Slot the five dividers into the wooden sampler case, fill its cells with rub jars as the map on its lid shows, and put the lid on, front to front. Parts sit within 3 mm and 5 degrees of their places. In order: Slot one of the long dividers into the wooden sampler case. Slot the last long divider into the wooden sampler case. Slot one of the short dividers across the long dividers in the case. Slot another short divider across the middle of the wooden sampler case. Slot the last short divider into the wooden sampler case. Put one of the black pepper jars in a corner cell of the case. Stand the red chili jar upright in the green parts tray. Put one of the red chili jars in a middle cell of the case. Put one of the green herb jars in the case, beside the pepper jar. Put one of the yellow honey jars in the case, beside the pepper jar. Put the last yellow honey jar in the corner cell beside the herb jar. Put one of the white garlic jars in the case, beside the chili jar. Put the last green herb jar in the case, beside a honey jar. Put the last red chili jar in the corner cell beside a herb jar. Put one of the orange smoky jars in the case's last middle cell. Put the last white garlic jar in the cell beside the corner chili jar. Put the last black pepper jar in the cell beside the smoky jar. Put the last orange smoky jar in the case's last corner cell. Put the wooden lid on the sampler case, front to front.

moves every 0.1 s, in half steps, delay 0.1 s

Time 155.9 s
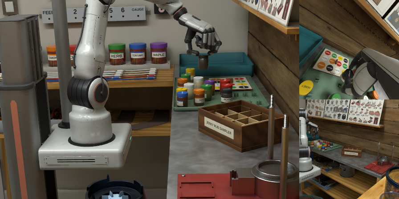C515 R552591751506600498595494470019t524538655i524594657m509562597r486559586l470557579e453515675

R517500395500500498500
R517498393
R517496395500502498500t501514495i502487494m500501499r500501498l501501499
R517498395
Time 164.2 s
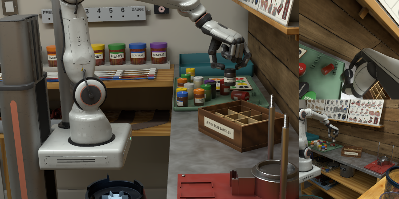C515 R569591672506600499595493470020t524538655i525594657m509564589r486561580l468559573e431513656

R515498395500502498500
R515498395500502498500
R515498395501500496500
R517498395
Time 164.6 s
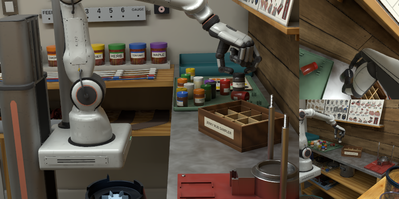C515 R573591649507600500595493470020t524538655i525594657m509564589r486561580l468559573e432513658

R517500395
R515500395500502498500
R515498395501502496500
R517498395
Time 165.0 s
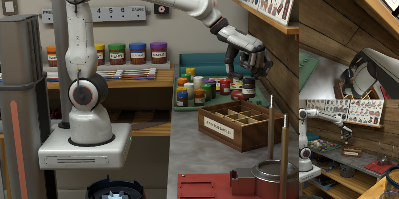C515 R577591627509600501595492469020t524538655i525594657m509564589r486561580l468559573e439512657

R517500395
R515500399499500496500
R514498403
R513498411500502498500
